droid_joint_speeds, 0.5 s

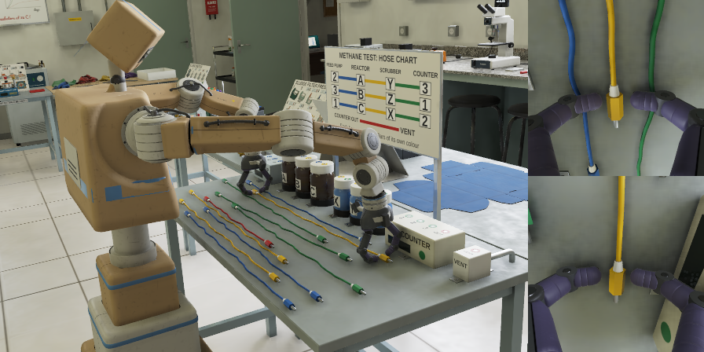R joints 93 31 -119 48 -61 16 110, 532 -414 3, 13 0 -99, 99 3 13, 27, tips 0 -22 130, 0 21 131. L joints 95 12 -126 49 -63 24 133, 516 271 1, 0 0 -100, -100 -2 0, 26, tips 0 22 130, 0 -21 131. Torso joints 443. Base. Camera -307 -1491 629, 42 86 -28, 89 -46 -7

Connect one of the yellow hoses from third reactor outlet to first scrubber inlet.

[0.00, 0.00, 0.00, -0.01, 0.00, 0.00, 0.00, 0.91, 0.000, 0.016, 0.001, 0.000, -0.018, -0.001, 0.00, 0.00, 0.00, 0.00, 0.00, 0.00, 0.00, 0.91, 0.000, -0.016, 0.000, 0.000, 0.018, -0.001, 0.000, 0.000, 0.000, 0.000]
